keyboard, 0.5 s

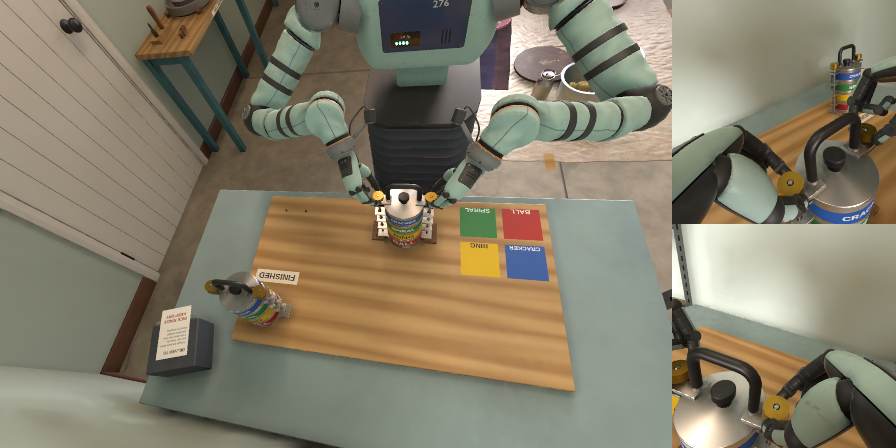R -24 595 394, 55 83 -11, -21 1 -98, 8, tips 12 25 103, 13 55 105, 5 36 58. L 90 596 375, -52 83 21, 36 -1 93, 9, tips 14 -25 104, 13 -55 105, 6 -37 57. Base. Camera 775, -17 86 48, 98 19 0

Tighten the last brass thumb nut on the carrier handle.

R> d1 r1 s1 k1 e21 x1 thumb -3 -22 8 index -3 22 8 middle 0 0 1 L> r1 s3 e21 thumb 0 16 4 index -2 -17 5 middle 0 0 1
